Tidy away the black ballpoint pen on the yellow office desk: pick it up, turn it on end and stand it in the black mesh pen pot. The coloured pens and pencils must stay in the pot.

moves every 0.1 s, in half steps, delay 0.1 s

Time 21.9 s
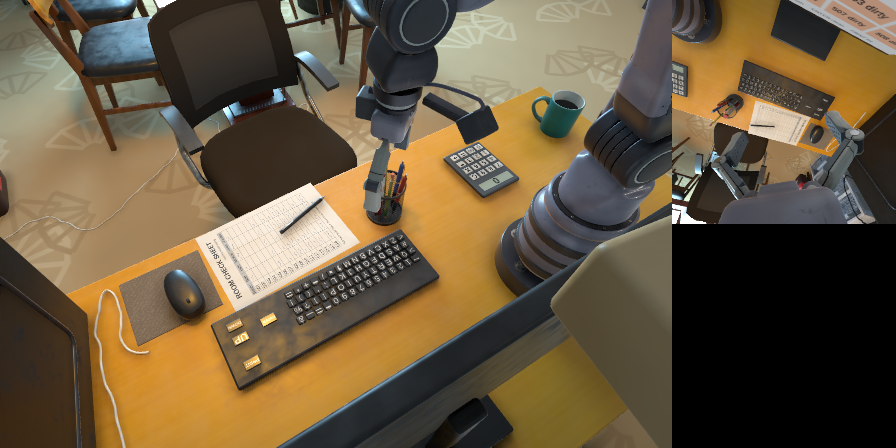C553 R510592338499600500461499408092

hold
R493506508502506500500
R484514519504518500500
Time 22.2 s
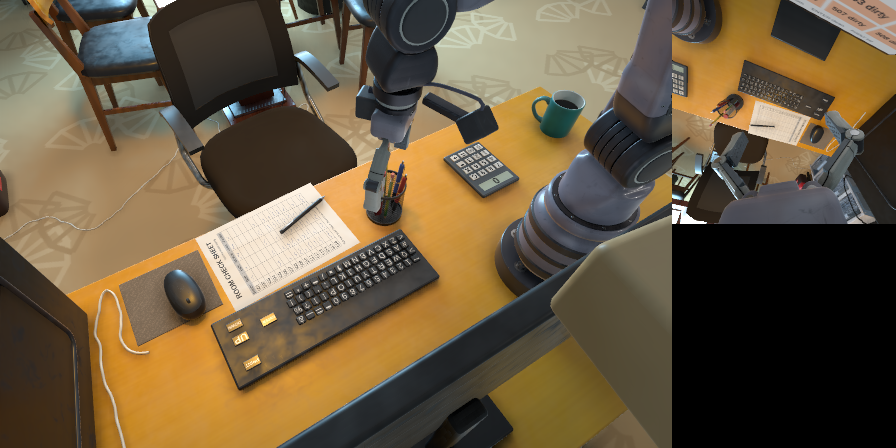C553 R510592339499600500460500408092

R471524534508528503500
R460536545510534503500
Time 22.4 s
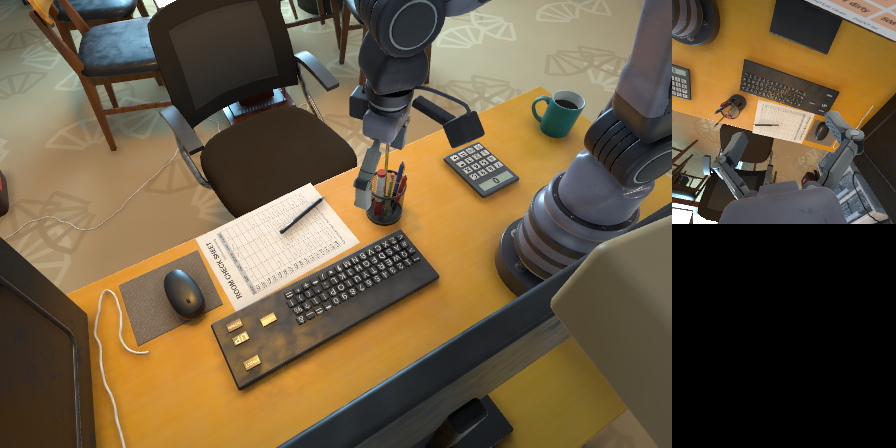C553 R507594341499600502453501412092

R458546551510536503500
R458548551510536503500
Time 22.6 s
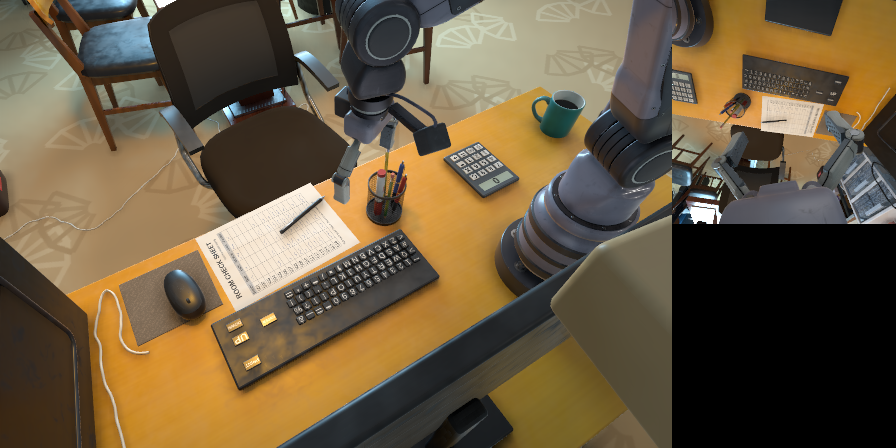C553 R503599347499600506441504419092

R458550549510536503500
R460554547510536503500
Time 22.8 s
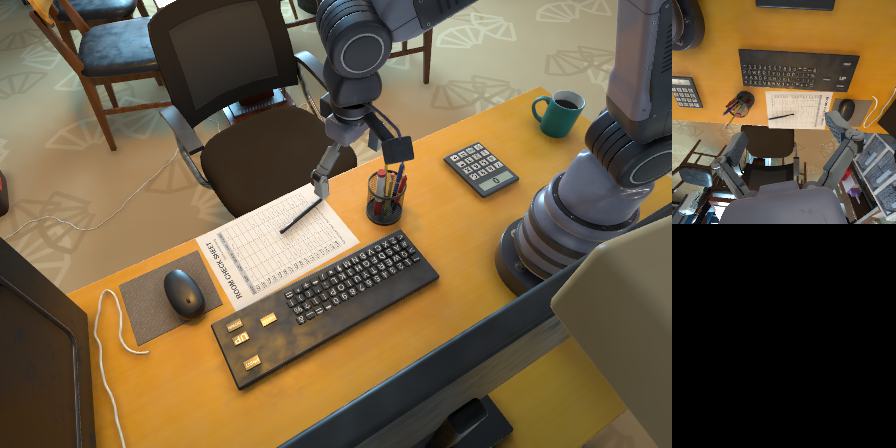C553 R498604352499600510430506428092

R460556547510536503500
R460558547510536503500
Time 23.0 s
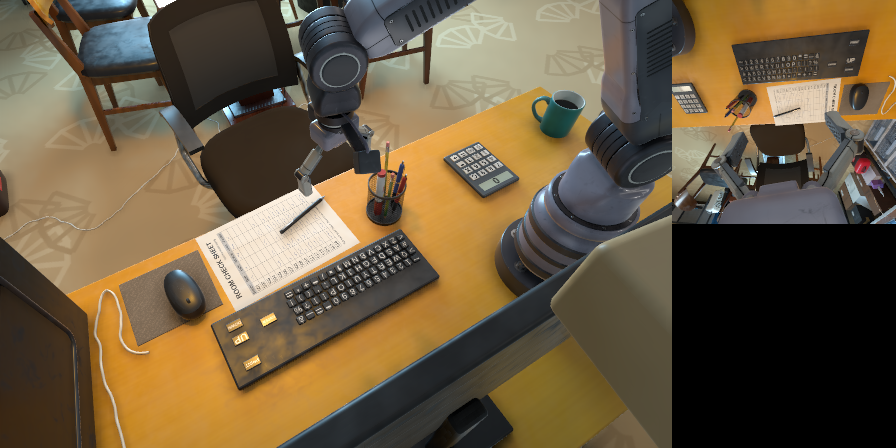C553 R494610358500599513421508439092

R462558545510536501500
R465560543510536503500
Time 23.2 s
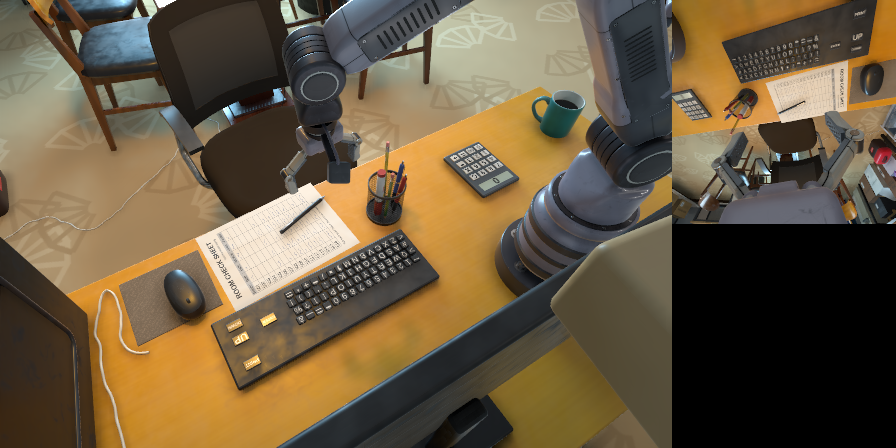C553 R489617363501599517413510451092

R465560541510536503500
R467562542510536503500
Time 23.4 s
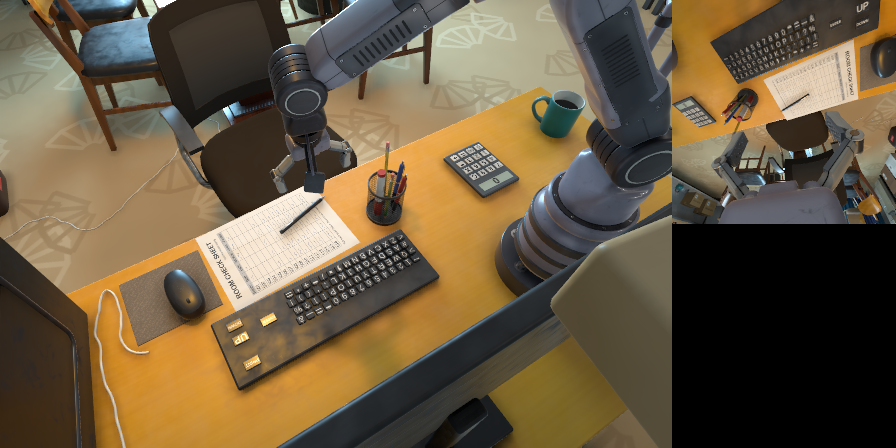C553 R485623368503598520407510464092

R467562540510536503500
R467564540510536503460
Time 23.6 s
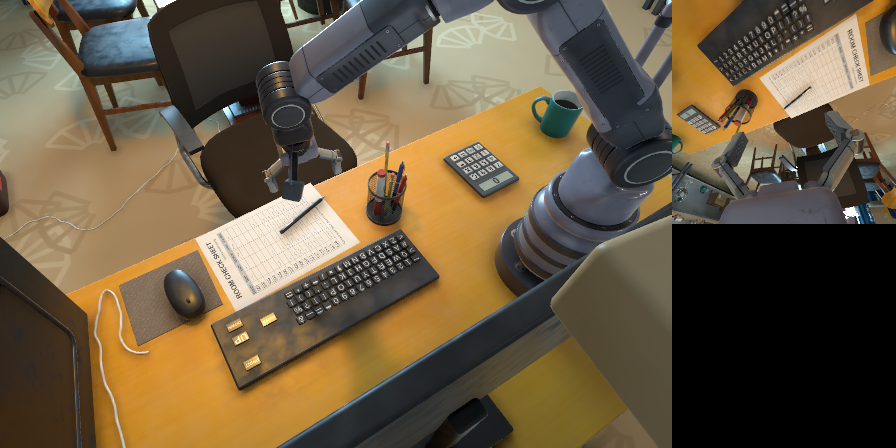C553 R482630372506597523403511478092

R467566538510536503460
R469566538510536503460
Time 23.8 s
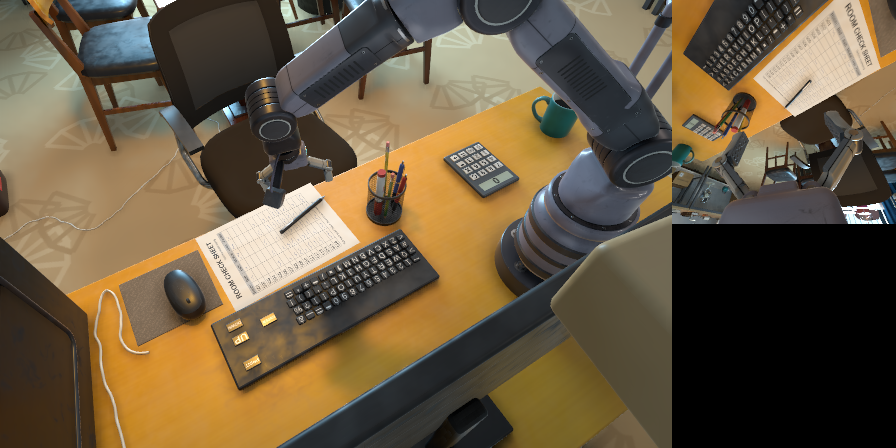C553 R478637376508596526401511492089

R471566536510536503460
R471568534510536503460
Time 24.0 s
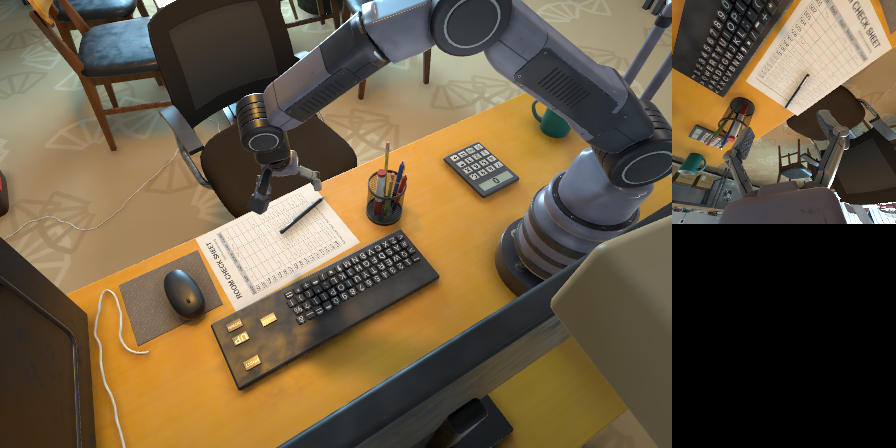C553 R474645381511595528401510507073

R471570534512536501465
R473572532510536501500
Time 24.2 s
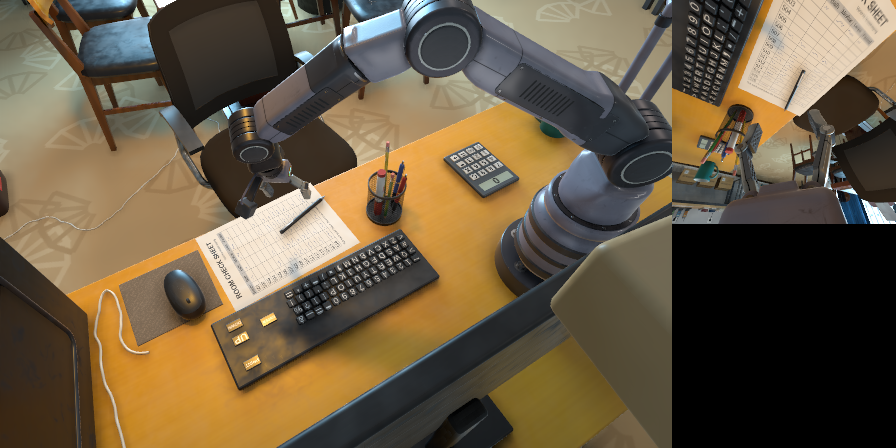C553 R471652384515594530403508521055

R476574530510536503500
R478574526510536503500
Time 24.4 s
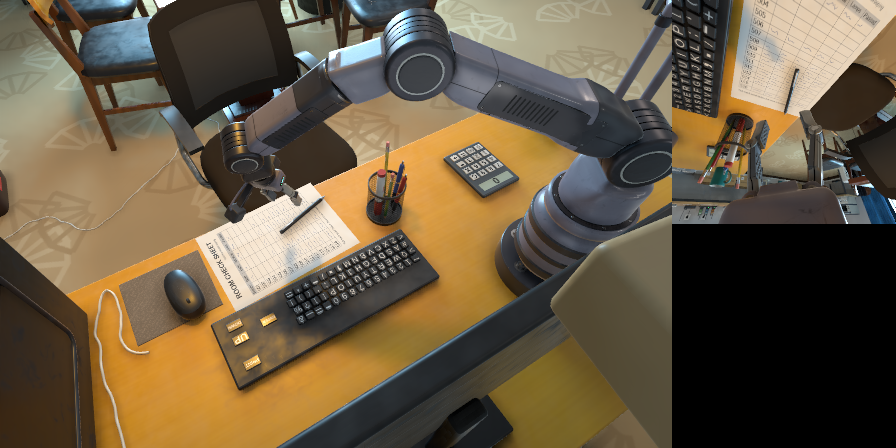C553 R468661388519593531407507535037

R482570521510536503500
R487562517510536503500
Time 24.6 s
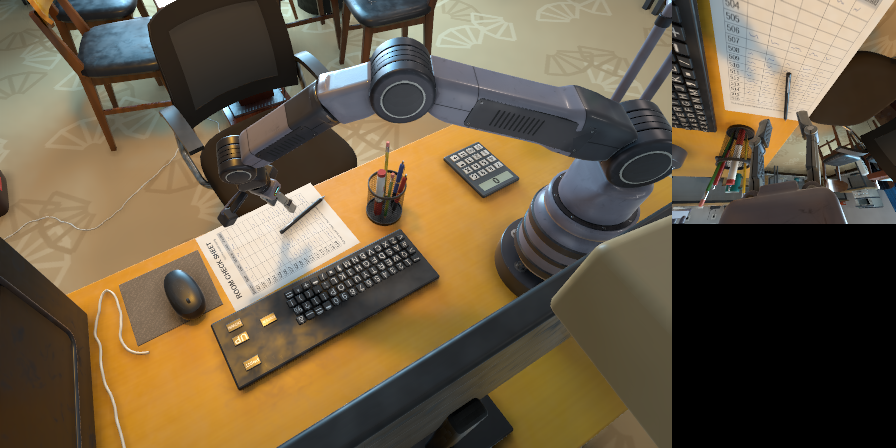C553 R466669391522592531412505548034

R491550511510532503500
R496536504508526503500
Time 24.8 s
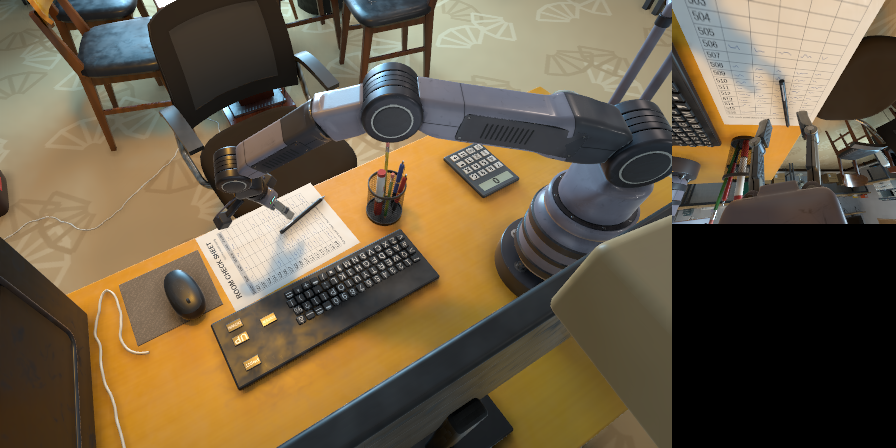C553 R465676393526591532421501562034

R498522502504516500500
R500510500502506500500
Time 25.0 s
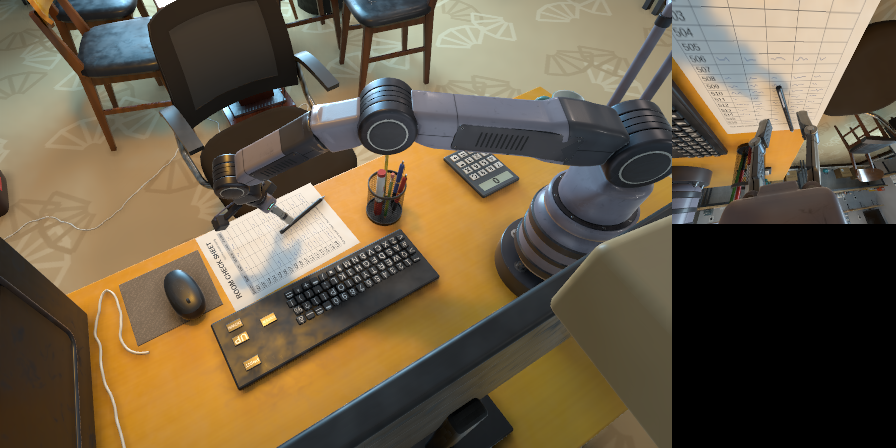C553 R464678393528591531425500566034

R500502500
hold
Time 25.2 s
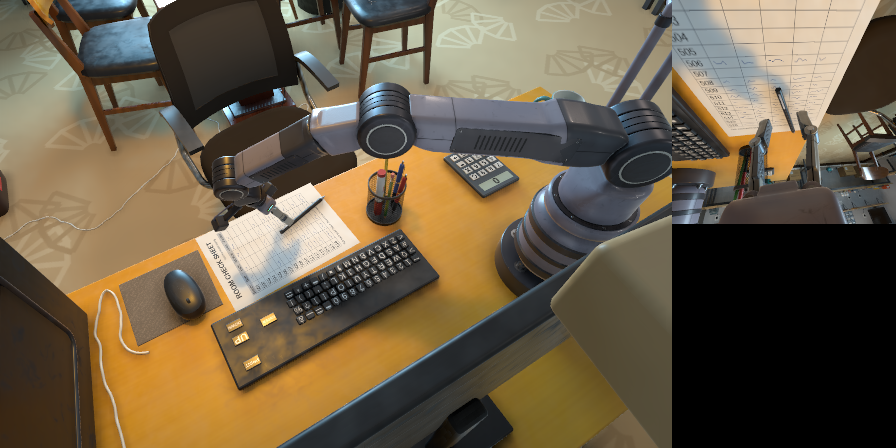C553 R464679393528591531426500567034

hold
R502516500
R504540502500502500500
